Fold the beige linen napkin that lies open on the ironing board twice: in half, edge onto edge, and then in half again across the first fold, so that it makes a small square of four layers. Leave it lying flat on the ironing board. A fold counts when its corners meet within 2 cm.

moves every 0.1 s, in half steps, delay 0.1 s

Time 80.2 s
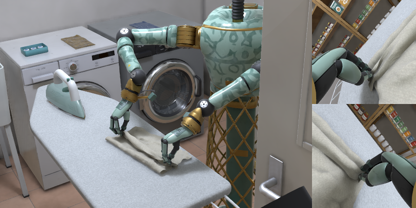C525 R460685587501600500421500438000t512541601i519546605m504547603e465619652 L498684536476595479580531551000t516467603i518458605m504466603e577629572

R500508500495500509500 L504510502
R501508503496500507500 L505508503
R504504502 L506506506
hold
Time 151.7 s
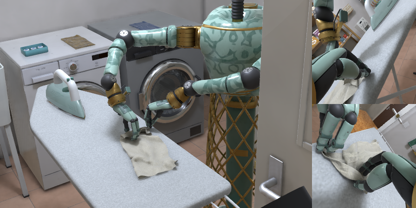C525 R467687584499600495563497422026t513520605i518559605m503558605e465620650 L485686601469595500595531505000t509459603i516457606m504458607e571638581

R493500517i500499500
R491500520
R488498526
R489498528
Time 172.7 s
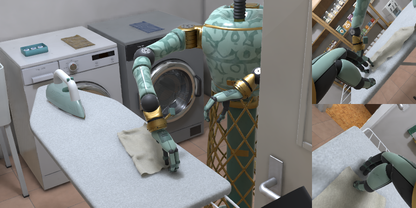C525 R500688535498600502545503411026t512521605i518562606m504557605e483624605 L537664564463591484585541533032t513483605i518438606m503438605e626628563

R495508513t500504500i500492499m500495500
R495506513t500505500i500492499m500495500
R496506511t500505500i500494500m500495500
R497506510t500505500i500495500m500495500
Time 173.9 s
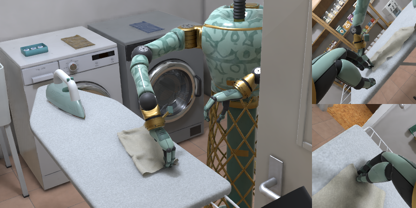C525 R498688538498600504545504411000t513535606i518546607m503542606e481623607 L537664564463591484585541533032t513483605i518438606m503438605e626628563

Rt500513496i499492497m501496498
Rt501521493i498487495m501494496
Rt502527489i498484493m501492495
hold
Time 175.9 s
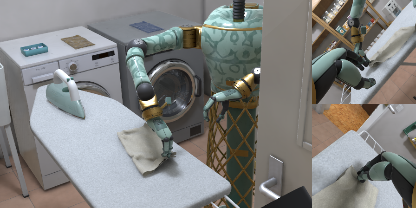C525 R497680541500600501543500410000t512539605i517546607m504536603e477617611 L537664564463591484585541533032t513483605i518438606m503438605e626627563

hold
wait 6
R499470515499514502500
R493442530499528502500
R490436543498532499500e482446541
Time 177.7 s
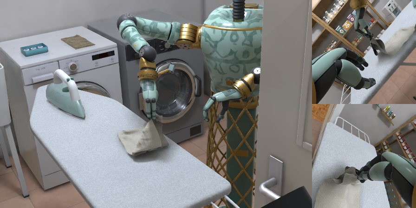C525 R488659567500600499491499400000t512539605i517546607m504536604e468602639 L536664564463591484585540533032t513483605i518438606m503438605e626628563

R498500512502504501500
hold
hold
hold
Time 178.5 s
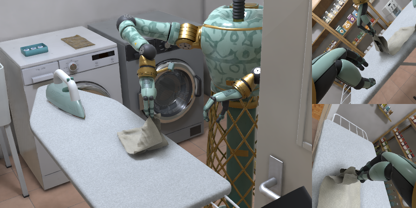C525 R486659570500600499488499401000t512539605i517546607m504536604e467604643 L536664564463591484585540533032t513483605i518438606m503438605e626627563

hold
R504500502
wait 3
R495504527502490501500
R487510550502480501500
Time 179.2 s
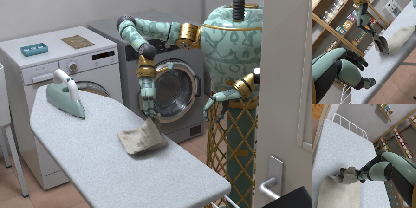C525 R486659570500600499488499401000t512539605i517546607m504536604e467604644 L537664564463591484585540533032t513483605i518438606m503438605e626627563

R483514559501476498500
R483518559501474498500
R485524556500472500500
R488530551502470501500
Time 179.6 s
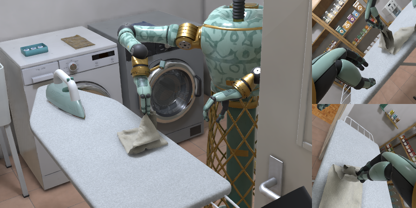C525 R482663581501600500505500400000t512540605i517546607m504537604e466618658 L536664564463591484585540532032t513483605i518438606m503438605e626627563

R488536546502468501500t503521491e517544536
R489542542501468503500e516532529
R491548538501470503500
R492550532500470500500
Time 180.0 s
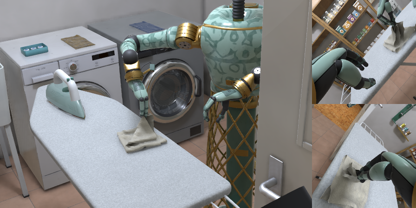C525 R479671591500600500528500404000t512540604i517546607m504537604e470631667 L537664564463591484585540533032t513483605i518438606m503438605e626627563

R493546526500472500500
R497536519501478503500
R500520512501488503500
R502506505500496500500
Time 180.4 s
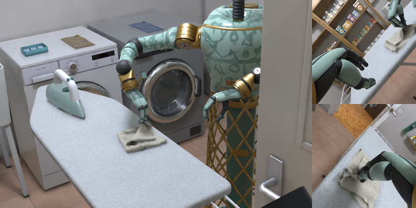C525 R477681597500600500547500412000t512540604i517546606m504537604e472634670 L536664564463591484585540533032t513483605i518438606m503438605e626627563

hold
R504498502
hold
hold
R504498500
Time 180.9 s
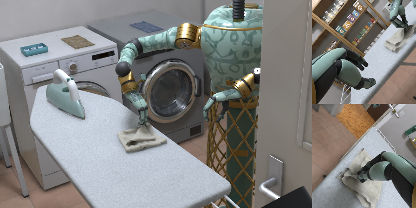C525 R477682597500600500548500412000t512540604i517546606m504537604e472634670 L537664564463591484585540533032t513483605i518438606m503438605e626627563

hold
hold
hold
R500506509
R499514515
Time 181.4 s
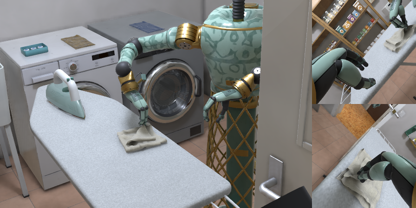C525 R477681597500600500548500412000t512540604i517546606m504537604e472634670 L536664564463591484585540533032t513483605i518438606m503438605e626627563

R500516513
R500516509
R502510505
R503502504
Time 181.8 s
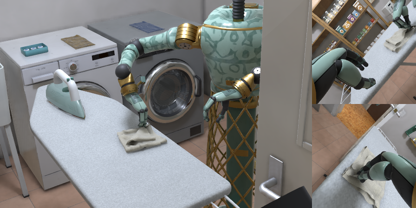C525 R477685599500600500548500412000t512540604i517546606m504537604e473635671 L536664564463591484585540533032t513483605i518438606m503438605e626627563

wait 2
Rt503517493i499485494m500498499
Rt501503498i500497498m500507501
Rt501490500i500506499m500513502
Rt501484501i501511500m499516502
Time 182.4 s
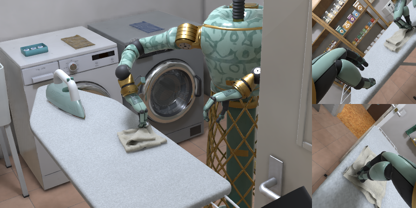C525 R476685599500600500548500412000t512540604i517546606m504538604e473635671 L537664564463591484585540533032t513483605i518438606m503438605e626627563

Rt501484500i500511499m500513502
Rt500484500i500507499m500510500
Rt500492500i500502500
Rt499496500
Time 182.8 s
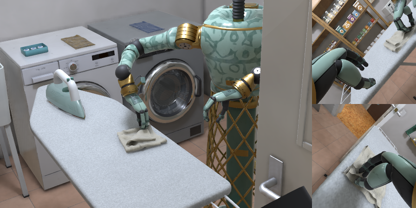C525 R476685599500600500548500412017t513526604i518557605m503553605e473635671 L536664564463591484585540533032t513483605i518438606m503438605e626627563

Ri500499500
hold
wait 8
R504482502
R505464498
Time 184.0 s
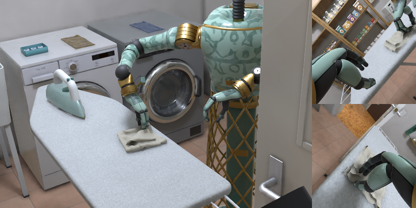C525 R476685599500600500548500412022t512521604i518556605m503556605e473635671 L536664564463591484585540533032t513483605i518438606m503438605e626627563

R511456483
R518456467
R523466453
R527480446
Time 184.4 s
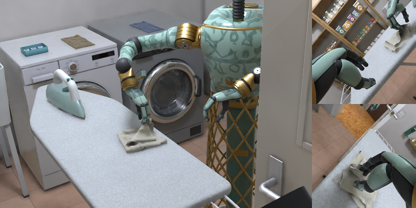C525 R478677595500600500548500412022t512521604i518556605m503557605e471631668 L536664564463591484585540533032t513483605i518438606m503438605e626627563

R526496444
R525510445
R522518455
R518522467
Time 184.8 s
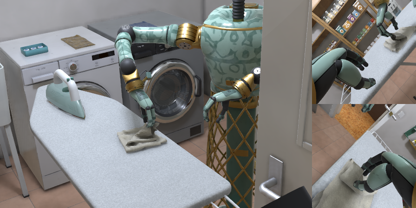C525 R483675583500600501548501412022t512521604i518556605m503557605e466615653 L536664564463591484585540533032t513483605i518438606m503438605e626627563

R511514483
hold
hold
hold
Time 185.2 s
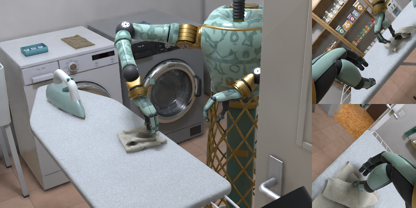C525 R485679578500600501548500412022t512521604i518556605m503557605e466611646 L537664564463591484585540533032t513483605i518438606m503438605e626628563

hold
hold
hold
hold
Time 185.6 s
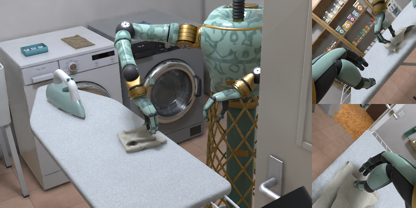C525 R485679578500600500548500412022t512521604i518556605m503557605e466611646 L536664564463591484585540533032t513483605i518438606m503438605e626627563

R504510505t500497500i500503500m500503500
R503522506
R503526506
R503526506
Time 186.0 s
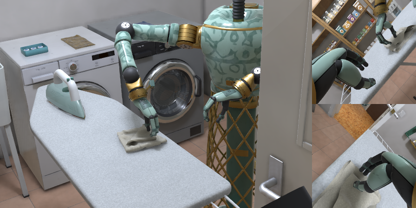C525 R485681578500600500548500412026t512520604i518558605m503559605e466611645 L537664564463591484585540533032t513483605i518438606m503438605e626627563

R504522505
R504518502
R504510502
hold
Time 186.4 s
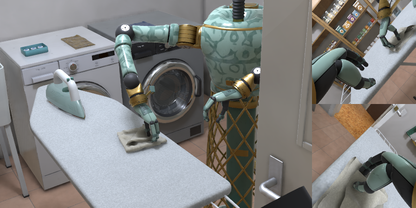C525 R485686579500600500548500412028t512519604i518559605m503559605e466612643 L536664564463591484585540533032t513483605i518438606m503438605e626627563

hold
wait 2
Rt500505500i500495500m500496500
R503498504
Rt500505500i500495500m500496500
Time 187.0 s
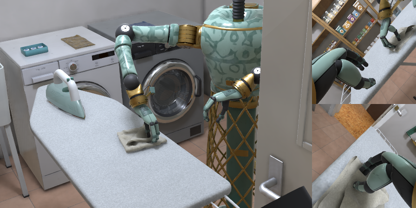C525 R485687579500600500548500412024t512520604i518557605m503558605e466613643 L536664564463591484585540533032t513483605i518438606m503438605e626628563

Rt500505500i500495500m500496500
Ri500495500m500496500
Rt500504500i500495500m500496500
Rt500504500i500494500m500495500
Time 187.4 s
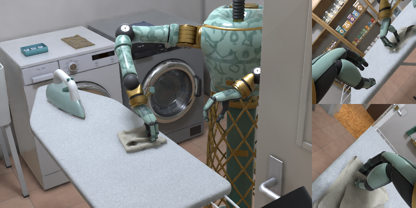C525 R485687579500600500548500412014t512526604i518551605m503553605e466613643 L536664564463591484585540533032t513483605i518438606m503438605e626627563

Rt500504500i500495500
Rt500504500i500494500m500495500
Rt500504500i500494500m500495500
Rt500505500i500494499m500495500
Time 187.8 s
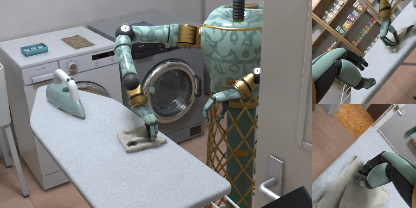C525 R485687579500600500548500412004t513530604i518545606m503548605e466613643 L536664564463591484585540533032t513483605i518438606m503438605e626627563

Rt500505500i500494498m500495500
Rt500505500m500495500
Rt500507500m500495500
hold
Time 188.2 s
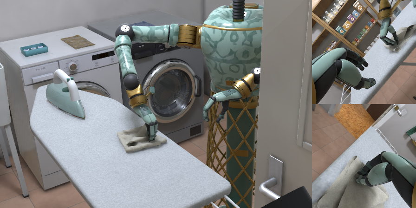C525 R485687579500600500548500412000t512532605i518542605m503542606e466613643 L536664564463591484585540533032t513483605i518438606m503438605e626627563

Rt502511496i499494498m500497498
Rt503519494i498489496m501493497
R504490502t503523491i498486494m501492496
R503482504501498503500i498486494
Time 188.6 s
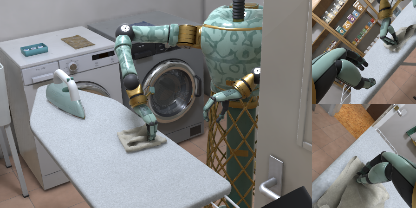C525 R485687579500600500548500412000t511533606i518542606m504541606e466613643 L536664564463591484585540533032t513483605i518438606m503438605e626627563

R500478504501494503500m500492496
R496476507500490500500
R492476507500486500500
R489478508500484500500
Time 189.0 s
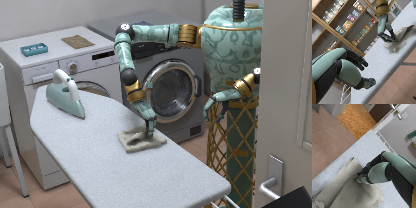C525 R484682579500600501553501415000t511533606i517542605m503541606e466612645 L537664564463591484585540533032t513483605i518438606m503438605e626628563

R493484508500488500500
hold
hold
R489486508500486500500
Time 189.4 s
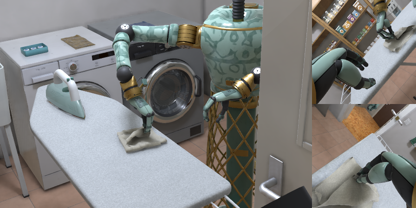C525 R482679580500600500559501419000t511533606i517542605m503541606e465613647 L536664564463591484585540533032t513483605i518438606m503438605e626627563

R474474513500472500500
R471476516500466500500
R471480516500464500500
R469486515499464502500
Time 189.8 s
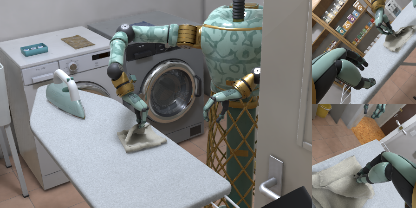C525 R476675582500600500574500433000t511533606i517542605m502541606e465614647 L536664564463591484585540533032t513483605i518438606m503438605e626628563

R467492514499464502500
R469498515502464501500
R470502513502464501500
R470506513500466500500
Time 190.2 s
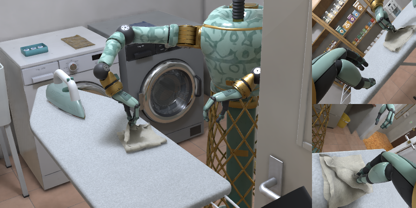C525 R469674585500600501590500456000t511533606i517541605m502541606e466613642 L536664564463591484585540533032t513483605i518438606m503438605e626628563

R470512513499466502500
R469518515499464502500
R471522516499464502500
R474528513501466503500
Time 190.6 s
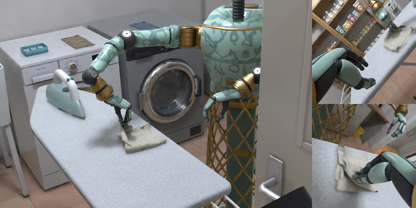C525 R461677588500600500598500481000t511533606i517541605m502541606e467615632 L536664564463591484585540533032t513483605i518438606m503438605e626628563

R480528512501472503500
R491516509500484500500
hold
hold
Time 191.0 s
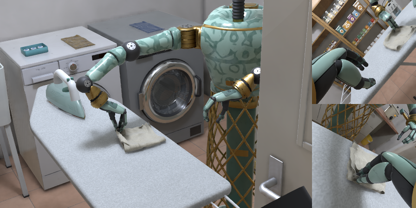C525 R457682589500600500600500498000t511533606i517541605m502541606e471622622 L536664564463591484585540533032t513483605i518438606m503438605e626627563

hold
R506498506499500502500
hold
R508506507
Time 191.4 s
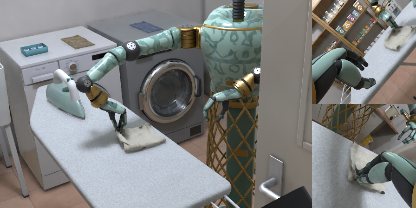C525 R456682589500600500600500498000t511533606i517541605m502541606e471622622 L537664564463591484585540533032t513483605i518438606m503438605e626628563

R510514510
R510516510
R510514508
R508508507
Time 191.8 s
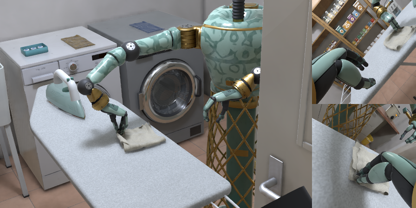C525 R457685590500600500600500498000t511533606i517541605m502541606e470623623 L536664564463591484585540533032t513483605i518438606m503438605e626627563

hold
R507498504
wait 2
Rt503515495i500493497m501498498
Rt502501498i501507501m501508499
Rt502491499i500512501m500513500
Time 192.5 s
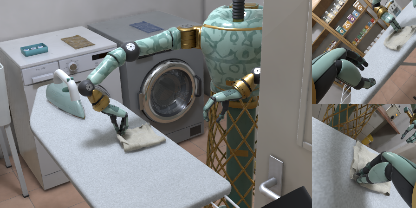C525 R457686590500600500600500498000t511533606i518541605m503542606e470623623 L536664564463591484585540533032t513483605i518438606m503438605e626628563

Rt502490499i500516501m501514500
Rt502489499i499511498m500509500
Rt501495500i500507499
Ri500502500
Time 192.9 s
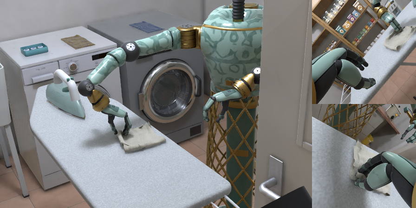C525 R457686590500600500600500498018t513524604i518554605m503555605e470623623 L536664564463591484585540533032t513483605i518438606m503438605e626628563

hold
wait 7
R509498505
hold
hold
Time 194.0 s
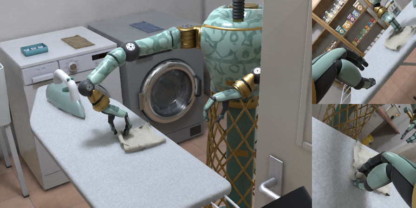C525 R458686590500600500600500498020t513523605i518555606m503556605e470623624 L536664564463591484585540533032t513483605i518438606m503438605e626628563

hold
R497496501500506512500
R490496497500512521500
R486496497501512523500
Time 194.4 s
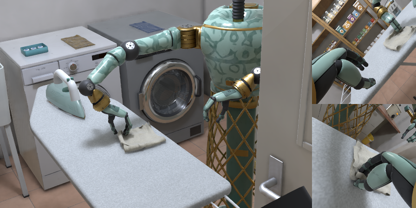C525 R457686590496600500600504496020t513523605i518555606m503556605e470621625 L536664564463591484585540533032t513483605i518438606m503438605e626628563

R485494499501510519500
R493480501501506510500
R501468503500504500500
R504476505
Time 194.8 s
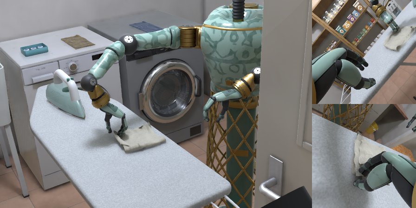C525 R453684589484599502598516489020t513523605i518555606m503556605e469617627 L536664564463591484585540533032t513483605i518438606m503438605e626628563

R504490505
hold
hold
R524484511499506490500t499497500i500503500m500503500
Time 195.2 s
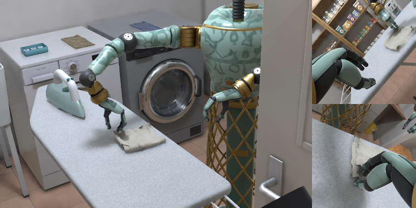C525 R453681589485599502598515488020t513523605i518555606m503556605e468616628 L536664564463591484585540533032t513483605i518438606m503438605e626627563

R544468520497512480500t499490500i500510500m500510500
R555468525496512477500
R558476527495510479500
R559484525495508479500
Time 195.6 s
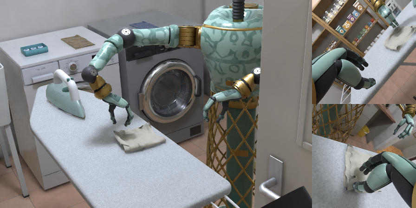C525 R460676592496600500598504482034t512516605i518563606m503563605e466614636 L536664564463591484585540533032t513483605i518438606m503438605e626628563

R560494524495508479500
R560508524495510479500
R556520524497508480500
R543526521498504487500
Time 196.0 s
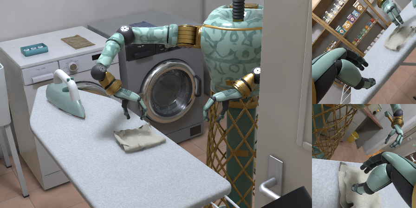C525 R473675597511599496596488475040t512513605i518565606m503566605e465616648 L537664564463591484585540533032t513483605i518438606m503438605e626627563

R532526517
R519514511
hold
hold
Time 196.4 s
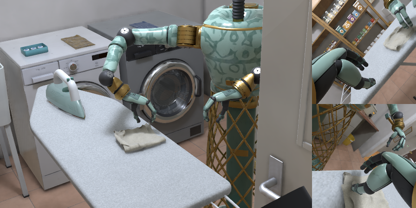C525 R480680600517598495595482473040t512513605i518565606m503566605e465618652 L536664564463591484585540533032t513483605i518438606m503438605e626627563

hold
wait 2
R499500502
hold
hold
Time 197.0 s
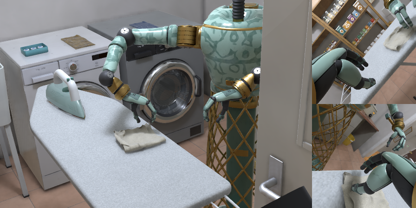C525 R480680600517598495595482473040t512513605i518565606m503566605e465618652 L536664564463591484585540533032t513483605i518438606m503438605e626627563

hold
R505512503502502501500
R510524503
R510526503
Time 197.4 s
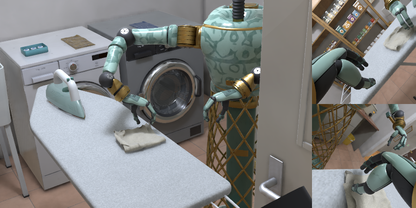C525 R480682600517599496595483473040t512513605i518565606m503566605e465618651 L536664564463591484585540533032t513483605i518438606m503438605e626627563

R508522502
R505512503
hold
Rt501500500
